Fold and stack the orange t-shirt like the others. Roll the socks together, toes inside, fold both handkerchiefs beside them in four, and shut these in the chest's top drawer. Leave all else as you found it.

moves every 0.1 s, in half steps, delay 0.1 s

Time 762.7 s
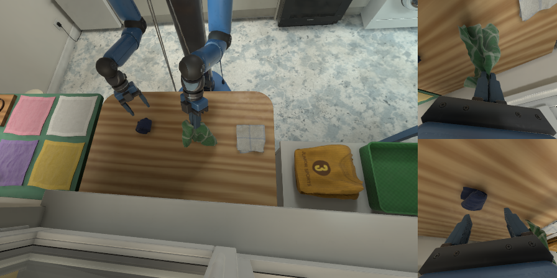C570 R397692357519592467586500551072e396657454 L469667322489588454576478439008e496655415

R524496503487482489500 L486480516487478514500
R524496503487482489500 L485482514488478515500
R526496502487482489500 L486480516488476515500
R526496502489482488500 L488480515488476515500
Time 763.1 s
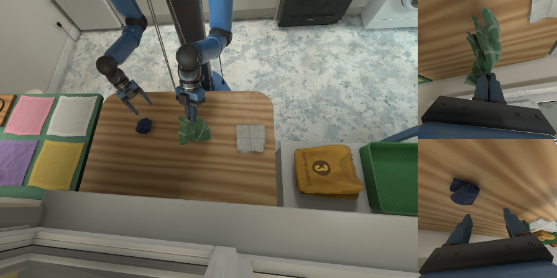C570 R402691358531587462578499562069e397657457 L466662326488582444588483456008e497657422

R526496502488482486500 L488482515488478515500
R525496501486482487500 L488482515488478515500
R525496501487482489500 L486482516489478513500
R524496503487482489500 L487482514489478513500
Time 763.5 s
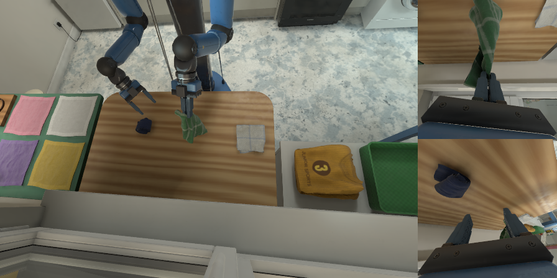C570 R408691358545580460569498573069e398657459 L463658329489575434596490473008e499658428

R521496502488484490500 L489484513489480513500
R519496502491486491500 L492486511490484512500
R514498502495490494500 L493490508493488508500
R510498502497494495500 L495494507496492505500
